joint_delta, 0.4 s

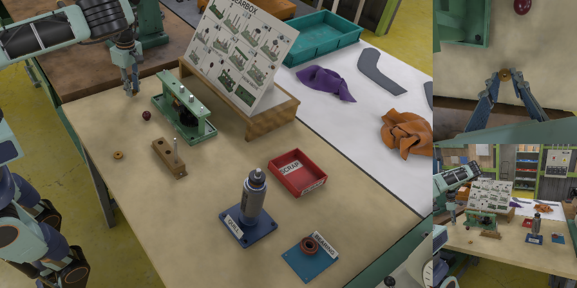R joints -155 -75 -116 96 -77 63 -44, 532 146 43, 1 0 -100, -95 -30 -1, 27. Torso joints 441. Base. Camera 65 -837 826, 48 52 -71, 76 -64 5

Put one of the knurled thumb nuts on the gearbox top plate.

R531541570495547572285491 B500500500
